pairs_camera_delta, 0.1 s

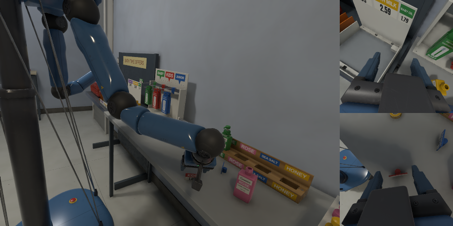R 88 199 624, -7 55 83, 99 10 1, 71. L -389 -223 1390, 37 39 84, 85 23 -48, 74. Base. Camera 421, 10 -95 -28

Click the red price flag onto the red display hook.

R: position x=+0 y=+9 z=+7 rotation rx=+0.0 ry=-0.5 rz=-0.1 | L: position x=+0 y=+0 z=+0 | base forward=+0 left=+0 turn_left=+0.0
